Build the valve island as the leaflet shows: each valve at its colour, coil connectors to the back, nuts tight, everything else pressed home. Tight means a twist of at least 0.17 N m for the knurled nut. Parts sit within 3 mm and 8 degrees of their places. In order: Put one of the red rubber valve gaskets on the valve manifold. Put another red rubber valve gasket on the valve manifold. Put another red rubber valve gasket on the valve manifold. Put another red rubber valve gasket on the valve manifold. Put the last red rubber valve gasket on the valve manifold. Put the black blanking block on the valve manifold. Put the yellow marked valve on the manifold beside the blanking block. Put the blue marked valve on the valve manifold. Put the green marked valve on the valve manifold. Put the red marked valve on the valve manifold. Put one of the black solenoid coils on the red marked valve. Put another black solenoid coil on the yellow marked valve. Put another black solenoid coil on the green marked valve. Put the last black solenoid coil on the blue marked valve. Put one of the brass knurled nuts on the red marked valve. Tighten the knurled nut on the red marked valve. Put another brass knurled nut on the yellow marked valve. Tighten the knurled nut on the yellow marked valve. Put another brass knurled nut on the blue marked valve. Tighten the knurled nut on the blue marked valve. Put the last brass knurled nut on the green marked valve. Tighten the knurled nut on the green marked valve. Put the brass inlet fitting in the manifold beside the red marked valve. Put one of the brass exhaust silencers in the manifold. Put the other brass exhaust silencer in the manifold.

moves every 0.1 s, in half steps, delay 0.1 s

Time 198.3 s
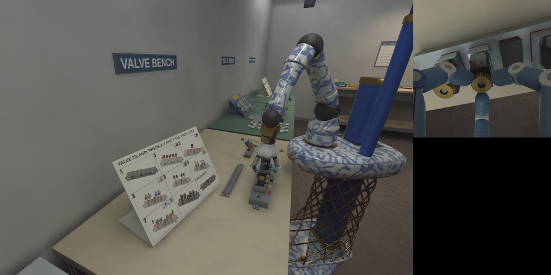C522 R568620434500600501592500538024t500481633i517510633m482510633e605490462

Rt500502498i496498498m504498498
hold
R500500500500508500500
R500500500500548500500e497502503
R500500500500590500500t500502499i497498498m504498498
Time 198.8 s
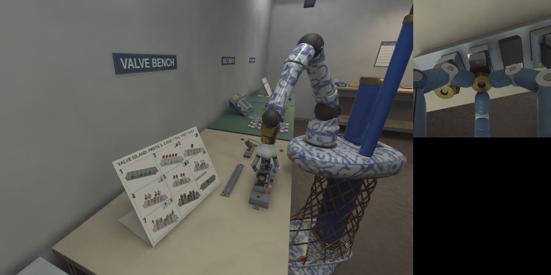C522 R568620434500600501595500532020t500482631i515508632m484510632e605490462

R500502500500612500500m503497498
R500502500500616500500
R498502501498618501500
R498502501498618501500i497500498e515500466
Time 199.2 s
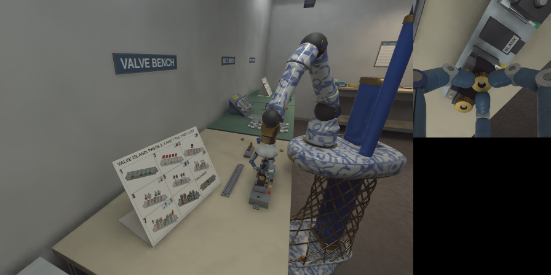C522 R568620434500600501588500453019t500482631i515508631m485510632e606490459

R498502501500616500500
R498502501500616500500m502496498
R498502501500616500500i496499499
R498502501500616500500t500501500
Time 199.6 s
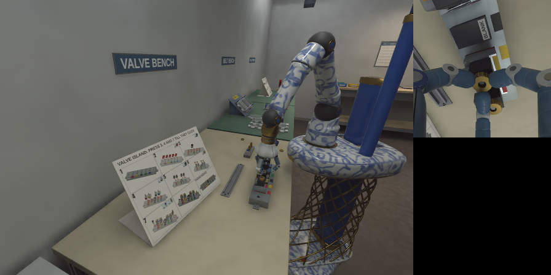C522 R568620434500600501521501402019t500483631i515508631m485510631e610490453

R498502501500618500500e517508466
R498502501500618500500
R498502501500618500500
R499502503500616500500
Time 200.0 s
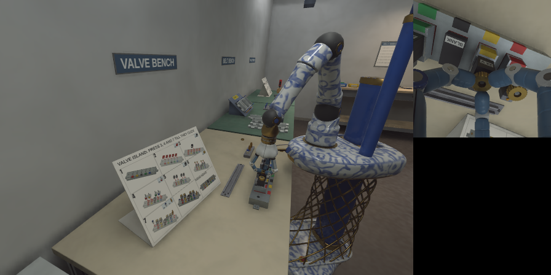C522 R568620434500600501439501421019t500482631i515508632m484509631e614491446

R499502503500616500500e518512463
R499502503500618500500
R499504503500616500500
R499504503500616500500
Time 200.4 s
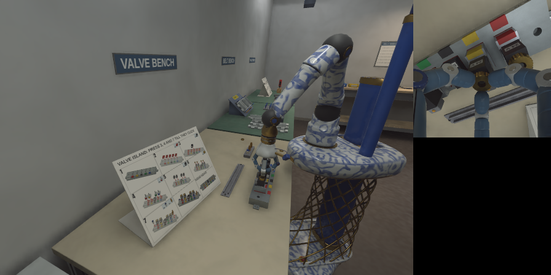C522 R567620434500600501400500495019t500482632i515508632m484508631e617493439

R501502502500618500500e521518460
R501504502501618502500
R501504502501616502500
R501504502500616500500
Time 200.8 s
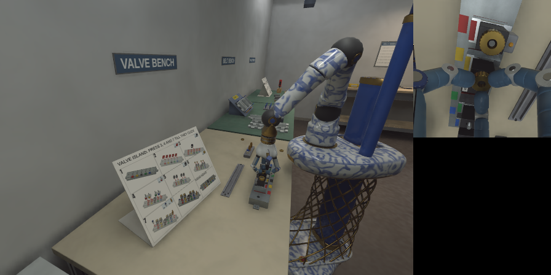C522 R567620434500600501432499573019t500482631i515508632m484508631e622497431

R501504502500618500500e520526458
R501504502500618500500
R503504501500616500500
R503504501500616500500
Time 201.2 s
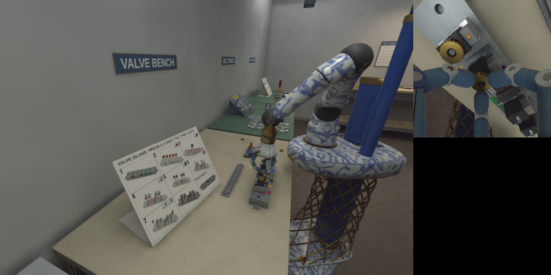C522 R567620434500600500512500599019t500482632i515508632m484508631e626501424

R502504499500618500500i496500498m503499499e521538460
R500504500500616500500
R500504500502614499500
R501504502502616499500e519546459
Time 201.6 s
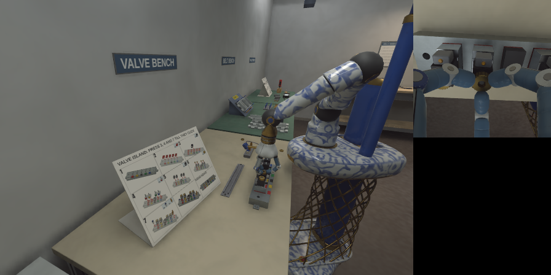C522 R567620434499600500583501556019t500483632i515508632m484509631e630508416

R500504500500618500500t500502499
R500504500500610500500i495499497m504498498e516542468
R500504500500568500500t500503499i494498497
R500504500500524500500t500503498i494497496m505497497
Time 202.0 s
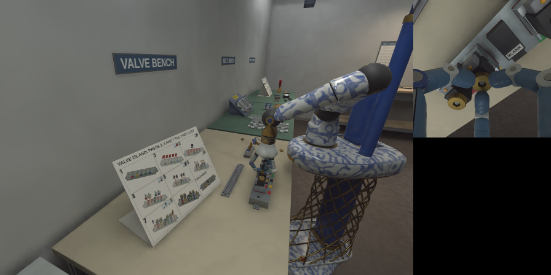C522 R567620434499600501598501479019t500483631i515509631m484509631e633516409

Ri493497496
hold
R500502500t500503499i495498497m504498498
Rt500501499i498499499m502499499
Rt500499500i501500500m499500500
Rt500498500i501501500m499501500
Rt500497500i502501500m498501500
Rt500497500i503502500m497502500
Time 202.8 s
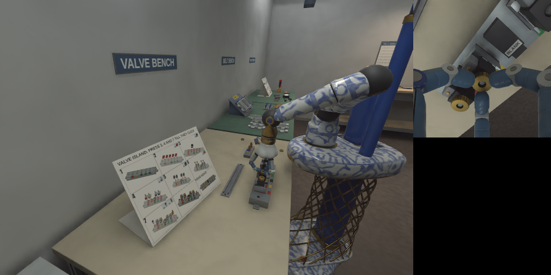C522 R567620434499600501597501475020t500482631i515509631m484509631e634518409

Rm498501500
Rt500498501i502501501
R501498502500498500500i502501501m499501501
R501498502500484500500t500498501
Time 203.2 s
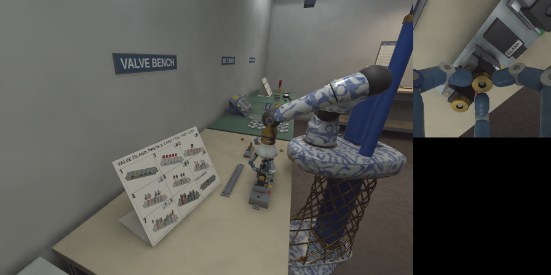C522 R567620434499600501597501475026t500479632i518510631m482510631e634518408

R500498500500462500500m499501501
R500500500500430500500
R500500500500402500500e488474519
R500500500500390500500
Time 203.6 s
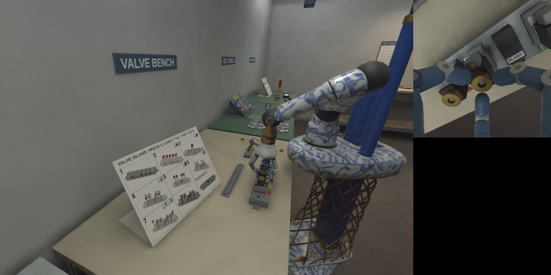C522 R567620434499600500599501513029t500477632i519511632m481511632e633515411

R500500500500386500500
R501498502502386499500e485470529
R500498500502386499500
R500500500500386500500e485472529
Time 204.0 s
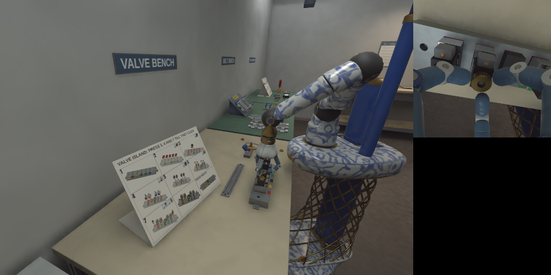C522 R567620434500600501556499583029t500477632i519511632m481511632e630508416

R500500500500386500500
R500498500500386500500
R500498500500386500500
R501500502499386498500e481476535
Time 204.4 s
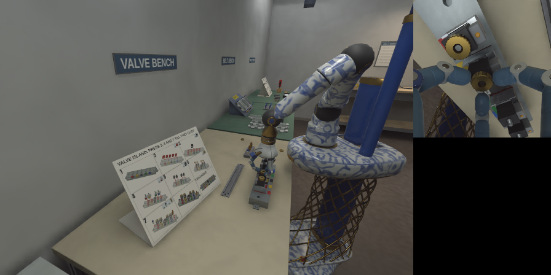C522 R567620434499600501474499597029t500477632i519511632m481511632e626502423

R501500502499388498500
R498498501500388500500
R500498500500386500500
R500500500500386500500
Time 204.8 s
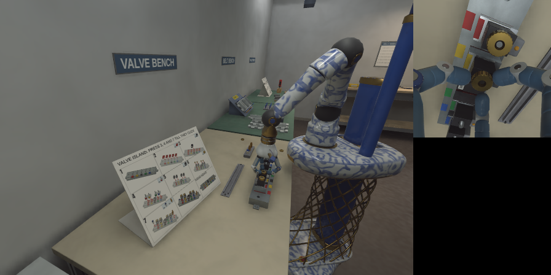C522 R567620434500600501411499545029t500477632i519511632m481511632e622497431

R500500500500386500500e482486530
R500500500500386500500
R500498500500388500500
R498498501502388499500
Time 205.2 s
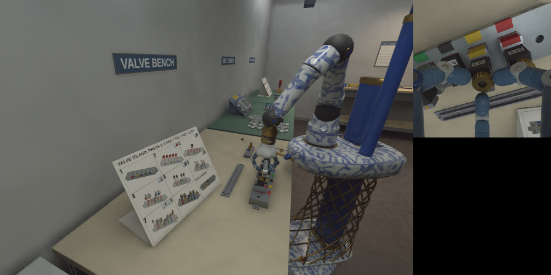C522 R567620434500600501407500462029t500477632i519511632m481511632e618493438

R500500500502386499500
R500500500499386498500
R501500502499388498500e485494527
R500498500500388500500
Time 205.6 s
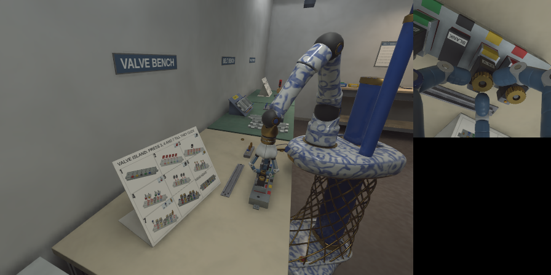C522 R567620434500600501467501406029t500477632i519511632m481511632e613491446

R502500499500388500500
R500500500500386500500
R498500501500386500500
R500498500500388500500
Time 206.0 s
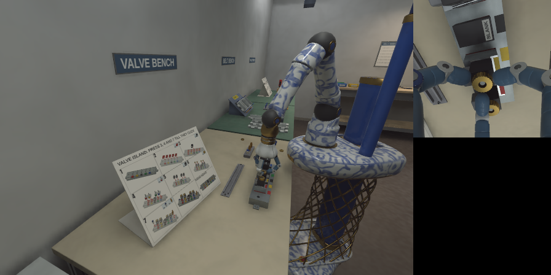C522 R568620434500600500549500413029t500477632i519511632m481511632e610490452

R500500500500388500500
R501500502500386500500e487500522
R500500500500388500500
R500500500500388500500
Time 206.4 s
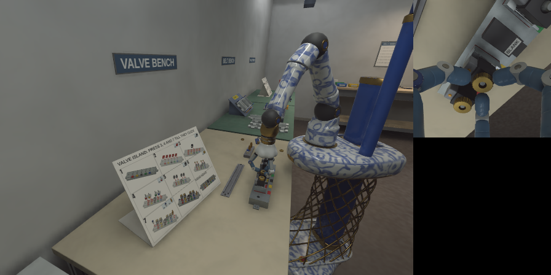C522 R568620434500600500598500479029t500477632i519511632m481511632e607490458

R501500502500396500500e480504538
R500500500500434500500
R500500500500476500500
hold
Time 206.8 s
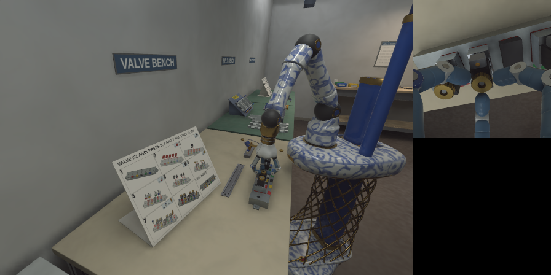C522 R568620434501600501592499539029t500477632i519511632m481511632e603491464

hold
Rt500503500i498499500m502499500
Rt500505500i496498500m504498500
Rt500505500
Rt500501499i499499499m501499499
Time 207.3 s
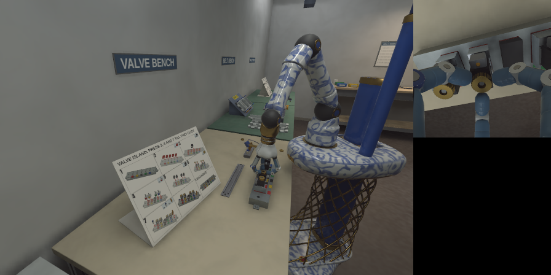C522 R568621434501600501592499539025t500480632i518510632m482511632e603491464

Rt500502499i497498498m503498498
hold
R500500500500508500500i498499500
R500500500500546500500
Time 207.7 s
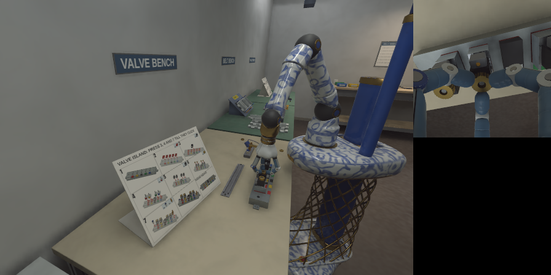C522 R568620434501600501592499538020t500482632i515509631m484509631e603491464

R500500500500588500500t500502499i498499499m503498499
R500502500500608500500i497499499
R500502500500612500500
R500502500500612500500
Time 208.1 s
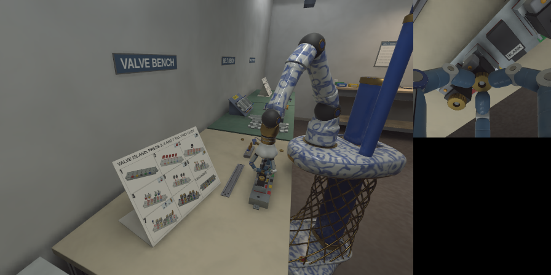C522 R568620434501600500597500475019t500482632i515508631m485510631e605490460

R500502500500612500500
R498502501500612500500m502497499
R498502501500612500500e517502466
R498502501500612500500
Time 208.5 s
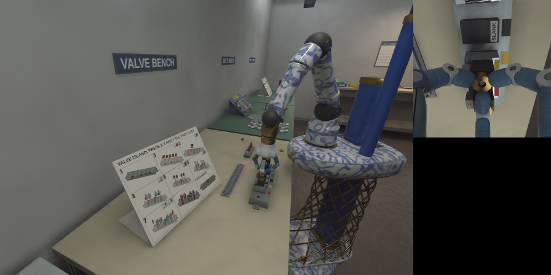C522 R568620434500600500547500412019t500483632i515508631m485510631e608490455

R498502501500612500500
R498502501500612500500i496500498
R500502500500612500500
R498502501500614500500
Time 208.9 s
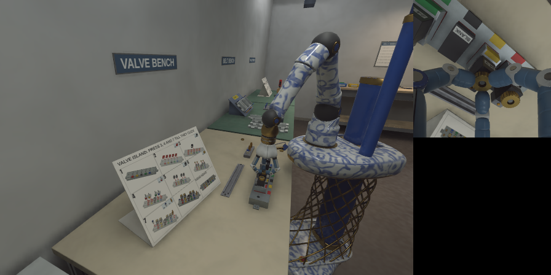C522 R568620434500600500466500406019t500483632i515508631m485509631e612491449

R499502503500612500500e518510463
R499502503500612500500
R501502502500612500500
R501502502500612500500
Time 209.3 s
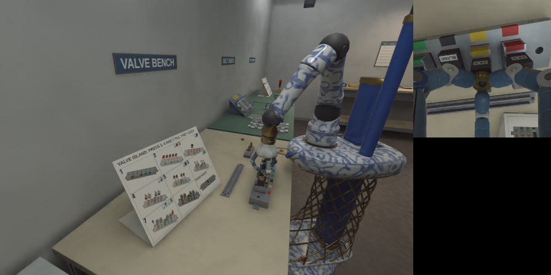C522 R567620434500600501407500463019t500483631i515508631m485509631e616492442

R501502502500612500500
R499502503500612500500e518518463
R501502502500612500500
R501502502500612500500
